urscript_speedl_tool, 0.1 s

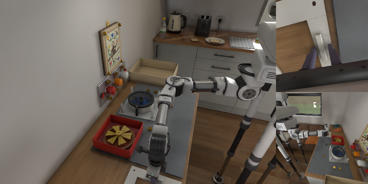R 72 776 455, -1 100 0, 35 0 94, 32. Base. Camera 798, 0 57 82, 100 0 0

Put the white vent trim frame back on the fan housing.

speedl(in_tool([0.005, 0.003, 0.005, 0.00, 0.00, 0.00]), a=5)
rq_move(180)
set_base([0.000, 0.000, 0.00])
